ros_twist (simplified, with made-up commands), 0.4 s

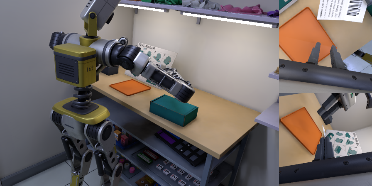R 476 -134 181, 38 89 -25, 31 13 94, 0. L 482 3 164, 14 -31 -94, -91 -42 0, 27. Base. Camera -839 -737 660, 82 41 -40, 48 -87 8

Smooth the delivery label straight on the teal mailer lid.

right_twist: {linear: {x: 0.000, y: 0.000, z: 0.000}, angular: {x: 0.00, y: 0.00, z: 0.00}}
right_gripper: {position: 0.000}
left_twist: {linear: {x: 0.000, y: 0.000, z: 0.000}, angular: {x: 0.00, y: 0.00, z: 0.00}}
left_gripper: {position: 0.027}
cmd_vel: {linear: {x: 0.000, y: 0.000}, angular: {z: -0.596}}
